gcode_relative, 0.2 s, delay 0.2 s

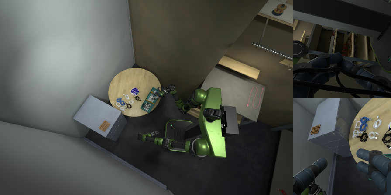R 494 -302 433, 79 21 -57, -16 -84 -52, 46, tips 0 -32 146, 12 31 146, -12 31 147. L 387 60 107, -91 -39 -12, 5 18 -98, 0, tips 0 6 144, 12 -8 146, -12 -8 147. Base. Camera 518 307 1984, 3 -36 -93, -99 -11 1

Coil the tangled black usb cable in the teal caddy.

T1 G91 G1 X-0.1 Y0.3 Z0.2 A0.0 B0.0 C0.0 S45.6
T2 G91 G1 X12.2 Y-6.5 Z22.4 A-7.5 B0.0 C19.4 S0.0
